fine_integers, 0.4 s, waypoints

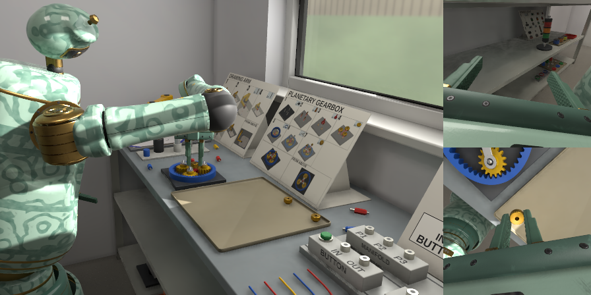R 504 -42 863, -1 -1 -100, 85 -52 0, 23. L 232 310 607, 69 -72 -7, -71 -66 -25, 110. Base. Camera 24 -1100 1276, 45 84 -30, 88 -47 1
50353,-4176,86320,27372,15339,-133,2255,23230,30965,60720,17725,-10380,18437,11000,0,0,0

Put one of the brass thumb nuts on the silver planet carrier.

50757,-2716,86672,27413,15353,-82,42,23230,30956,60728,17727,-10385,18435,11000,11,-20,2
